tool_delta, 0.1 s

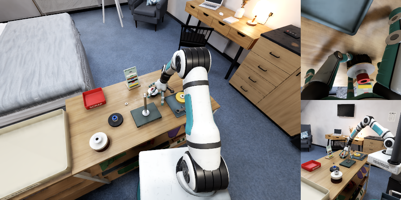R 63 809 660, -22 98 3, -97 -22 8, 109, tips 0 -5 144, 112 -36 129, 56 73 146, -55 72 147, -112 -36 129. Base. Head -5 54. Camera 821, 0 81 59, 100 0 0

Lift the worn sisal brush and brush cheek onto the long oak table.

R501497505500500500510t500493507i500500500m502503499r499502500l500500500 B500500500 E501500
